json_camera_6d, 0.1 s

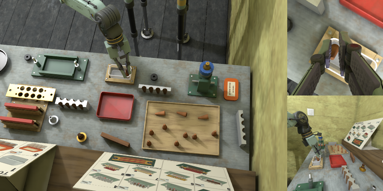R -72 -100 1213, 22 72 66, -93 36 -8, 11. Camera 1130, -8 -39 -92
{"arm": {"position": [-0.072, -0.100, 1.213], "rotation": [0.297, 0.596, -0.746, -0.929, 0.362, -0.080], "gripper": 0.011}}

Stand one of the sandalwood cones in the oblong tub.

{"arm": {"position": [-0.072, -0.100, 1.212], "rotation": [0.297, 0.596, -0.746, -0.929, 0.362, -0.080], "gripper": 0.011}}
